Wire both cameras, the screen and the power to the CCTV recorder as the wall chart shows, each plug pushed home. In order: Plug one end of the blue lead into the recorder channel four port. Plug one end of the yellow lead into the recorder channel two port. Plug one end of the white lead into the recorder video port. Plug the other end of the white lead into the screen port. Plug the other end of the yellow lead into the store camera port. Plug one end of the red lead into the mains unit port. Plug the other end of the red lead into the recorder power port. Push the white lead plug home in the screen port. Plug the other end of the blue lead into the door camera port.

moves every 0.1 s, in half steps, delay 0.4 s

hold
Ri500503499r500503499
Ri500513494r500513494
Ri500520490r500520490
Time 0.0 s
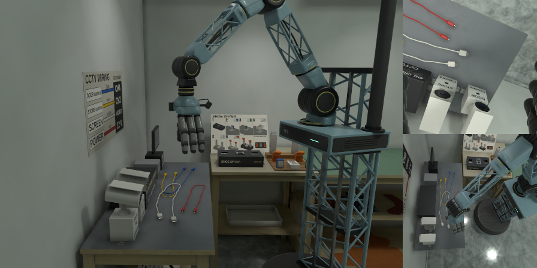C512 R486570539500600500532500405152t500408676i530590678m500590678r470590678e566430587

Ri500528482r500528482
Ri500522485r500522485
Ri500515489r500515489
Ri500508494r500508494
hold
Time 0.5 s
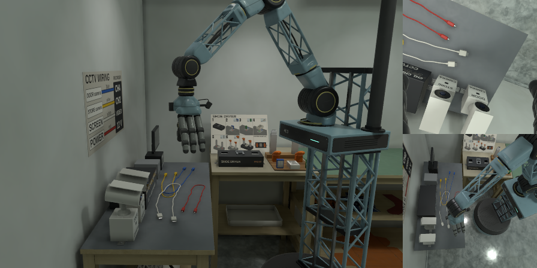C512 R486570539500600500532500405152t500408676i530605672m500590678r470605672e566430587

hold
R501502504500502500500t500504500m500497500
R500504510500504500500t500507500m500493500
R500514532499512503500t500510500m500490500
R502526562499522506500t500511500m500489500
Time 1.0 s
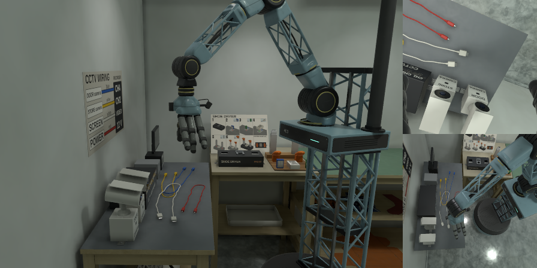C512 R486570539500600500532500405152t500407676i530624658m500590678r470624658e566430587

R502538591498532508500t500510499m500489499
R501544607497538509500t500508499m500489499
R501548614498540511500t500506499m500490499
R500548616498540511500t500506500m500490500
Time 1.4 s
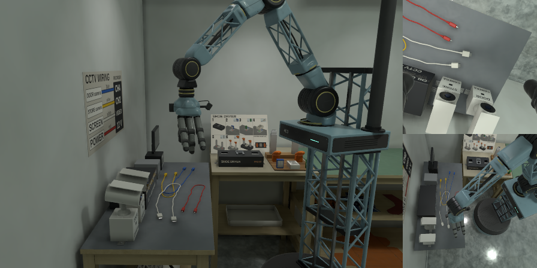C512 R486572544499600500526500403143t500416676i530624658m500581679r470624658e566429587

R502548615498542511500t500507500m500489500
R501550614498542511500t500508500m500488500
R501550614500542510500t500509500m500488500
R501550614501542512500t500509500m500488500
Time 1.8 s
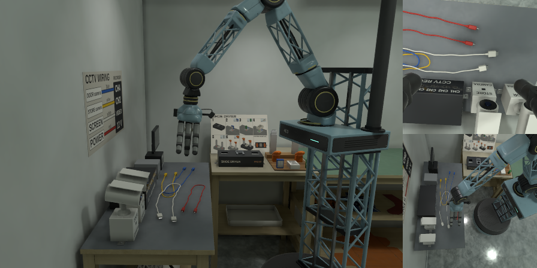C512 R486581566492600499499499400120t500425676i530624658m500568678r470624658e568428592

R501548614504542512500t500509500m500488498
R501548614505542511500t500509500m500488492
R498550613505540511500t500509500m500489488
R499550615507540510500t500509500m500490485
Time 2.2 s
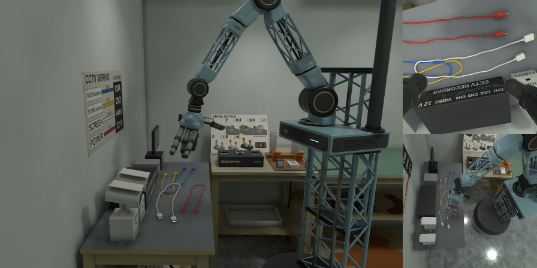C512 R486592590485599502468497405098t500433676i530623658m500554678r470623658e565429597

R501550614507542510500t500509500m500490489
R500548612507542510500t500510496m500490494
R498550613507542510500t500511491m500490498
R496550614507542510500t500511486m500490499
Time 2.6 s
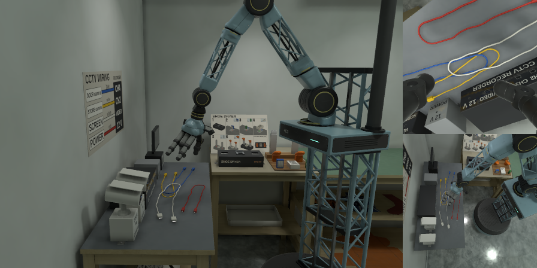C512 R486602614479597509442495419073t500443676i530623658m500539668r470623658e559433599

R498550613508542509500t500511485m500495500
R498550613509542506500t500510489m500495500
R497550612511542505500t500509494
R497552612512542506500t500507498m500498500
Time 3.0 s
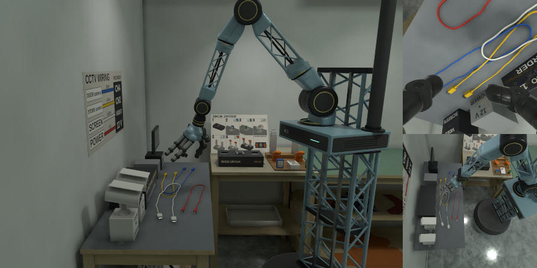C512 R486612638477595520420493440049t500455671i530623658m500527660r470623658e549441600

R497550612512542506500t500506500
R495550613511542505500t500505501
R495548605511538505500t500506501
R496544593511534505500
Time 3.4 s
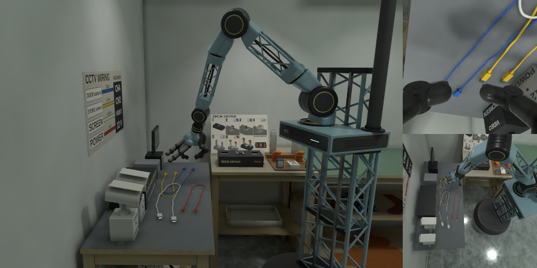C512 R486623663481593532406492467031t500468657i530623658m500521660r470623658e537453602

R498530567509524503500t500501499i500501499m500497499r500501499
R497516538506514501500t500504498i500498501m500492497r500498501
R497506514t500499500i500501499m500499500r500501499
Rt500503499i500501499m500496498r500501499
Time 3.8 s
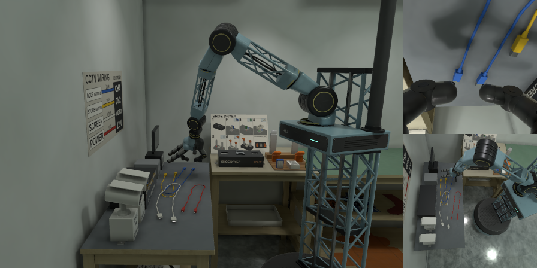C512 R486633686489590543401490495024t500474658i530623658m500521660r470623658e525469604

Rt500501501i500505496m500505502r500505496
Ri500505496r500505496
Rt500500501m500504502
R500502500
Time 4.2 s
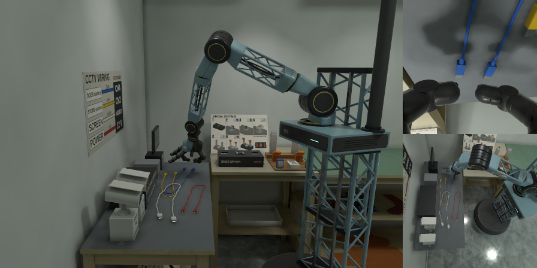C512 R486636693492588546401489504018t500476657i530620661m500517659r470620661e520478604

R499506503
R502516506500502500500
R504530509503502501500
R505540514503502501500
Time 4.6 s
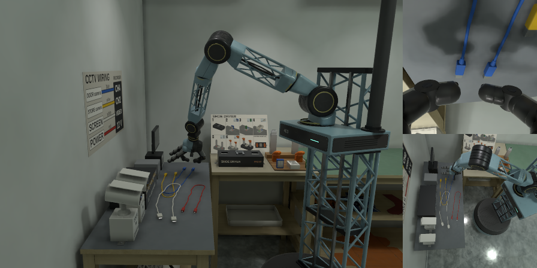C512 R486636693492588546401489504020t500477658i530624658m500520660r470624658e520478604

R506542515
R507538514
R504532509
R499524503503500501500
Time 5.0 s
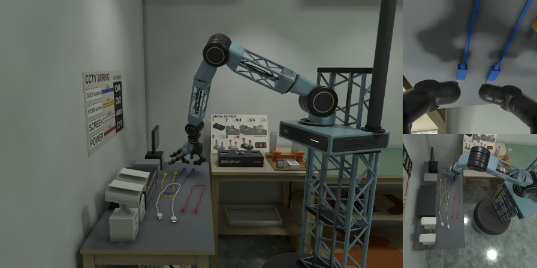C512 R486640695492588547401489505021t500477658i530623658m500521660r470623658e518481604

R501520502
R501516502500500500500
hold
R500504500
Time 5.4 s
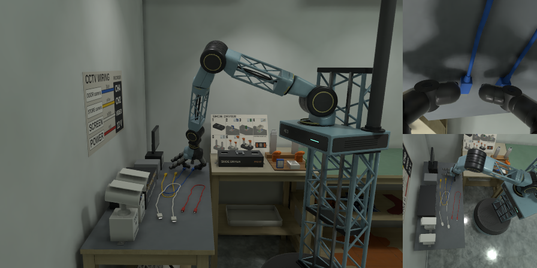C512 R487648697492588548401489505021t500477658i530623658m500521660r470623658e515488607

Rt500500501
Rt500504501m500496500
Rt500505501m500495500
Rm500495500
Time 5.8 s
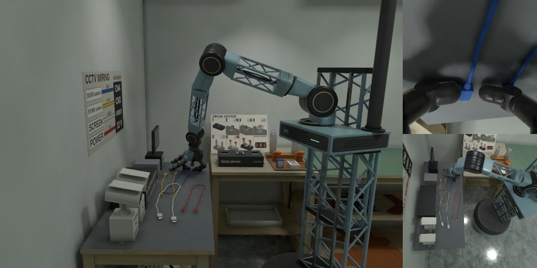C512 R488650698493587548401489505020t500477657i530623658m500521660r470623658e514491607

Rt500503501m500495500
Rt500498500i500501499m500499499
Rt500503498i500499501m500491495r500499501
Rt500508495i500496504m500484490r500496504
